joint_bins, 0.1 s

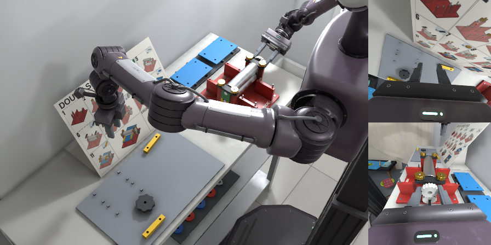R joints 71 86 -124 85 1 68 -148, 370 -370 112, 23 91 -34, 97 -19 15, 42. L joints 99 23 -117 55 -75 20 -46, 626 235 186, 0 0 -100, 19 -98 0, 36. Torso joints 840. Base. Camera 38 831 1206, 31 -55 -77, -87 -49 0

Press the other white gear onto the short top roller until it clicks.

128 128 128 128 128 128 128 75 128 128 128 128 128 128 128 84 128 128 128 128
